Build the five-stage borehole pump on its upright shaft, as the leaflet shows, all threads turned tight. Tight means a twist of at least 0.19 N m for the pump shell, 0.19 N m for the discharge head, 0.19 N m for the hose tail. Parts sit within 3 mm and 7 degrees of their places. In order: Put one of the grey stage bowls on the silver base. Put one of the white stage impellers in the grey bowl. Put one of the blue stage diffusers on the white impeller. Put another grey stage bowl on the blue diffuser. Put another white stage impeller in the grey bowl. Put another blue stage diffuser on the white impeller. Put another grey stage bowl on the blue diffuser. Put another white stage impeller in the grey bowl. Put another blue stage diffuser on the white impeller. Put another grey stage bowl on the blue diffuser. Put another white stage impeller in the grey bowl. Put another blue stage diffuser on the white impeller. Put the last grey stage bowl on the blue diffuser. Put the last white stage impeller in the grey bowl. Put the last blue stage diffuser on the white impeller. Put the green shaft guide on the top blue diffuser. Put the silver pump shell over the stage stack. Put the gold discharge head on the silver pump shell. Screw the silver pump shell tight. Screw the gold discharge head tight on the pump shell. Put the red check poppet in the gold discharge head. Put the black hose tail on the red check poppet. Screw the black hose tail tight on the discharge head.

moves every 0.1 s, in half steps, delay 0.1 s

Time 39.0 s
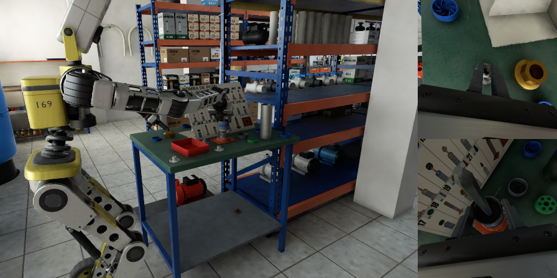C517 R520581586516571569597500477052e471540488 L442601623569571514519500402015e339529619

L500448500
L500452500
L501470502
hold
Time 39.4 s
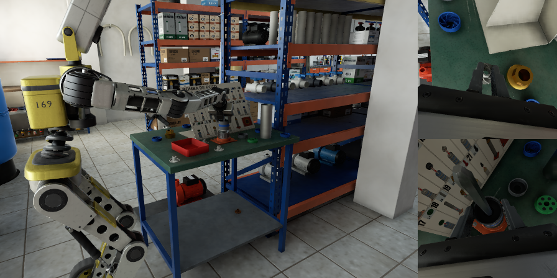C517 R520581586517571569597500477052e471540488 L442591623569571514519500402015e336526618

hold
L500500500
R500504500500500500516
hold
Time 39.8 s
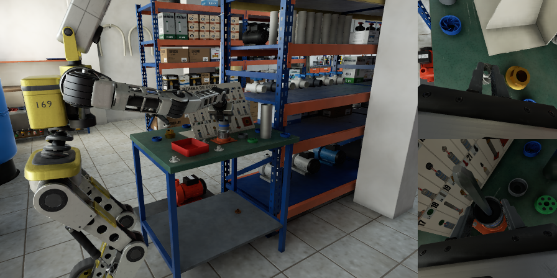C517 R520581586516571569597500477060e471540488 L442591623569571514519500402015e336526618

hold
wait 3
R499498498
R495484486
R489472471
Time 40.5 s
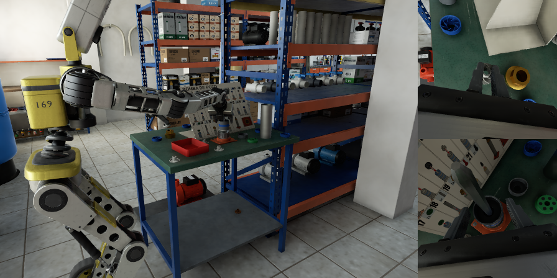C517 R519581586516571569597500477068e473541486 L442591623569571514519500402015e336526618

R470462460502498499500
R444462458504494499500e531518422
R415486479504488499500e514530439
R394512505509484499500
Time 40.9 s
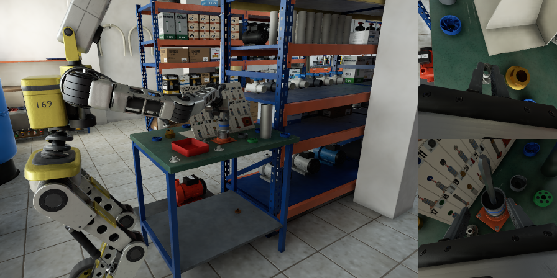C517 R511573578515569571598500479068e478545471 L442591623569571514519500402015e336526618

R381530522510482500500
R379530523510482500500
R379530523510482500500
R379530523512484499500
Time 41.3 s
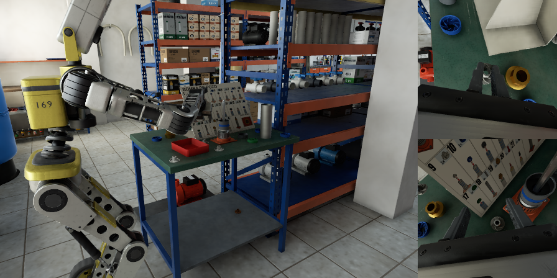C517 R486579582506564577600500492068e476553469 L442591623569571514519500402015e336526618

R378532521512484499500
R378530521510482500500
R379530523510482500500
R379530523510482500500
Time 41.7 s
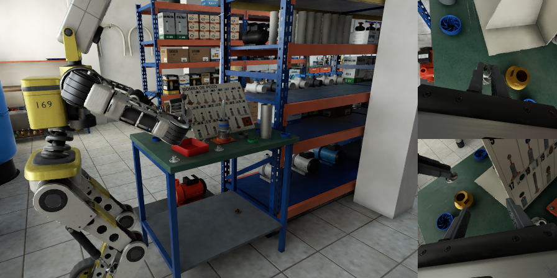C517 R460585587497558582600500504068e469563471 L442591623569571514519500402015e336526618

R383530521511484502500
R392528519509484503500
R415520515508488502500
R442514508504492499500
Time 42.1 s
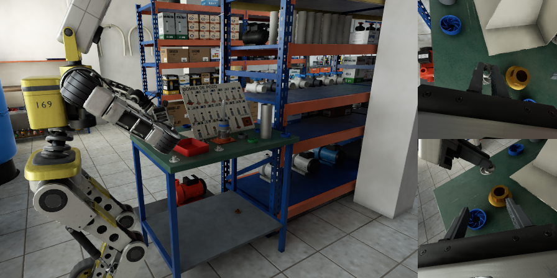C517 R436591591486551585599500516068e461571475 L442591623569571514519500402015e336526618

R471508503503496501500
hold
hold
hold
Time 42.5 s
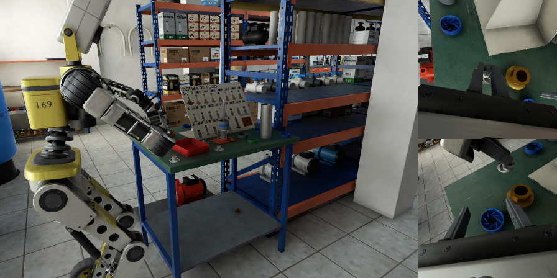C517 R431593592484550585598500518068e459572476 L442591623569571514519500402015e336526618

hold
R500500500 L505482487
L512460472500502500500
L520432452500504500500
L526412436500506500500
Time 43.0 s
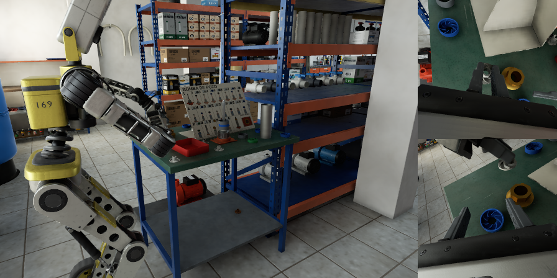C517 R431593592484550585598500518068e459572476 L443585619569571513519500402015e337525618

L528400425500506500500
L530398423498506501500e536500514
L535398424498506501500e557500519
L546402429500506500500e580502520
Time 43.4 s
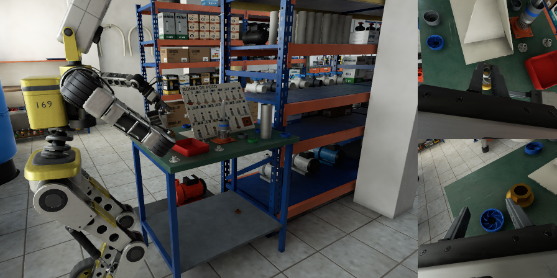C517 R431592592484550585598500518068e459572476 L449564603570571510514500401015e345525621

L568416440500506500500e607506518
L593432455e627500511
L613456473499504498500e634502497
L624474489502504499500e625504486
